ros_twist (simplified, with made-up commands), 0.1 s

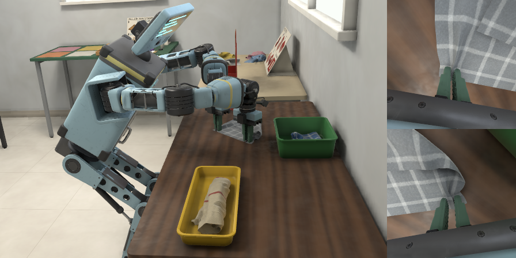R 602 -220 14, 1 1 -100, 75 -66 0, 13. L 476 -91 14, 1 0 -100, 70 -71 1, 6. Base. Camera 582 -1757 645, -12 93 -35, 99 11 -6

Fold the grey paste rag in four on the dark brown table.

right_twist: {linear: {x: 0.000, y: 0.000, z: 0.000}, angular: {x: 0.00, y: 0.00, z: 0.00}}
right_gripper: {position: 0.007}
left_twist: {linear: {x: 0.009, y: 0.003, z: 0.000}, angular: {x: 0.03, y: 0.00, z: 0.00}}
left_gripper: {position: 0.003}
cmd_vel: {linear: {x: 0.000, y: 0.000}, angular: {z: 0.00}}
